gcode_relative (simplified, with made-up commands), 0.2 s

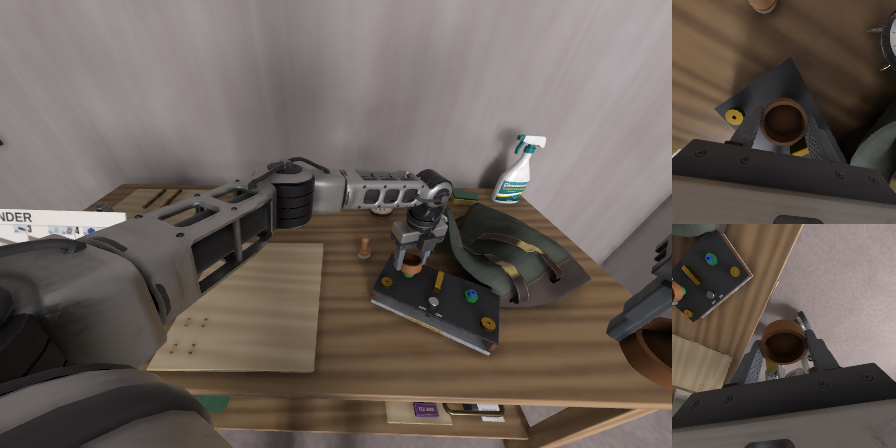R 343 -165 1100, 0 0 -100, -34 -94 0, 57. L 565 90 874, 0 1 -100, 72 -70 -1, 56. Base. Head 30 38. Camera 115 43 1316, 68 40 -62, 50 -87 0

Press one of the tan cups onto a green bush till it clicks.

T1 G91 G1 X0.0 Y0.0 Z0.0 A0.0 B0.0 C0.0 S46.8
T2 G91 G1 X0.0 Y0.0 Z0.0 A0.0 B0.0 C0.0 S46.5
